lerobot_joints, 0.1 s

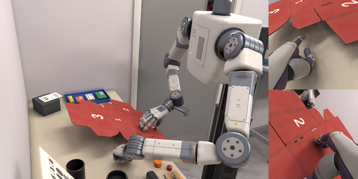R joints 0 45 -79 116 -61 -52 77, 291 -79 8, 47 4 -88, 72 55 42, 96, tips 14 -12 123, 21 106 124, 3 107 125, -13 107 122, -28 104 102. L joints 19 40 -46 89 78 -49 -58, 450 154 -13, 2 -7 -100, -26 96 -8, 0, tips 28 -83 87, 27 -144 97, 6 -41 64, -10 -38 58, -21 -38 55. Torso joints 791. Base. Camera 581 951 710, -17 -90 -41, -98 17 4
{"right_j1.pos": 0.5, "right_j2.pos": 44.7, "right_j3.pos": -79.3, "right_j4.pos": 116.1, "right_j5.pos": -60.9, "right_j6.pos": -51.7, "right_j7.pos": 77.0, "right_grip.pos": 100, "right_thumb_x.pos": 13.8, "right_thumb_y.pos": -12.4, "right_thumb_z.pos": 122.8, "right_index_x.pos": 20.9, "right_index_y.pos": 105.8, "right_index_z.pos": 124.2, "right_middle_x.pos": 3.2, "right_middle_y.pos": 107.4, "right_middle_z.pos": 124.9, "right_ring_x.pos": -12.5, "right_ring_y.pos": 106.7, "right_ring_z.pos": 121.6, "right_little_x.pos": -28.1, "right_little_y.pos": 104.4, "right_little_z.pos": 102.2, "left_j1.pos": 19.1, "left_j2.pos": 40.1, "left_j3.pos": -46.5, "left_j4.pos": 88.7, "left_j5.pos": 77.9, "left_j6.pos": -48.9, "left_j7.pos": -58.2, "left_grip.pos": 0, "left_thumb_x.pos": 28.5, "left_thumb_y.pos": -83.3, "left_thumb_z.pos": 87.0, "left_index_x.pos": 27.1, "left_index_y.pos": -143.5, "left_index_z.pos": 96.7, "left_middle_x.pos": 5.7, "left_middle_y.pos": -40.6, "left_middle_z.pos": 63.9, "left_ring_x.pos": -9.5, "left_ring_y.pos": -37.8, "left_ring_z.pos": 58.4, "left_little_x.pos": -21.3, "left_little_y.pos": -37.6, "left_little_z.pos": 54.7, "t1.pos": 791.2, "forward.pos": 0.0, "left.pos": 0.0, "turn_left.pos": 0.0}

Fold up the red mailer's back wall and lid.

{"right_j1.pos": 0.8, "right_j2.pos": 44.6, "right_j3.pos": -79.2, "right_j4.pos": 115.3, "right_j5.pos": -60.5, "right_j6.pos": -51.2, "right_j7.pos": 77.2, "right_grip.pos": 100, "right_thumb_x.pos": 16.1, "right_thumb_y.pos": -11.2, "right_thumb_z.pos": 123.6, "right_index_x.pos": 20.9, "right_index_y.pos": 105.6, "right_index_z.pos": 124.3, "right_middle_x.pos": 5.1, "right_middle_y.pos": 105.4, "right_middle_z.pos": 125.7, "right_ring_x.pos": -12.6, "right_ring_y.pos": 106.7, "right_ring_z.pos": 121.6, "right_little_x.pos": -28.1, "right_little_y.pos": 104.3, "right_little_z.pos": 102.2, "left_j1.pos": 20.6, "left_j2.pos": 36.3, "left_j3.pos": -46.9, "left_j4.pos": 85.5, "left_j5.pos": 79.5, "left_j6.pos": -48.9, "left_j7.pos": -61.4, "left_grip.pos": 0, "left_thumb_x.pos": 28.6, "left_thumb_y.pos": -83.4, "left_thumb_z.pos": 87.0, "left_index_x.pos": 26.6, "left_index_y.pos": -143.1, "left_index_z.pos": 97.4, "left_middle_x.pos": 5.7, "left_middle_y.pos": -40.7, "left_middle_z.pos": 63.9, "left_ring_x.pos": -9.5, "left_ring_y.pos": -37.5, "left_ring_z.pos": 59.3, "left_little_x.pos": -21.1, "left_little_y.pos": -37.7, "left_little_z.pos": 54.7, "t1.pos": 790.8, "forward.pos": 0.0, "left.pos": 0.0, "turn_left.pos": 0.0}
